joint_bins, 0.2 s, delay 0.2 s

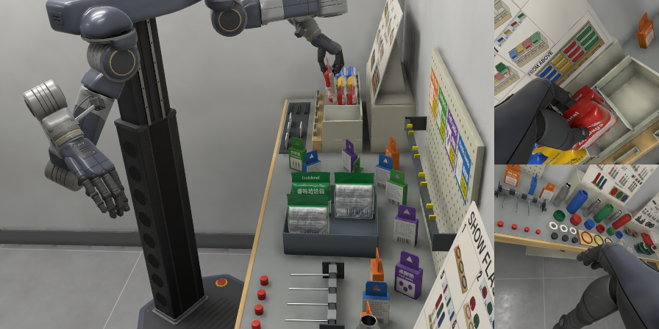R joints 104 37 -41 120 61 -109 -22, 291 -445 1109, 0 -1 -100, 100 0 0, 96, tips 15 -12 123, 21 106 124, 4 106 125, -13 107 122, -28 104 102. L joints 46 92 109 97 -58 -91 -124, 173 603 1030, 0 0 -100, -91 -41 0, 12, tips 16 -32 125, 21 -59 126, 4 -58 125, -13 -54 123, -28 -54 109. Torso joints 697. Base. Camera 1200 -979 1708, -60 64 -48, 76 64 -9

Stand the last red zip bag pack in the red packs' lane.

128 128 128 128 128 128 128 255 128 128 128 128 128 128 128 128 128 128 128 128 128 128 128 131 116 133 119 135 132 123 0 128 128 128 128 128 128 128 128 128 128 128 128 128 128 128 128 128 128 128
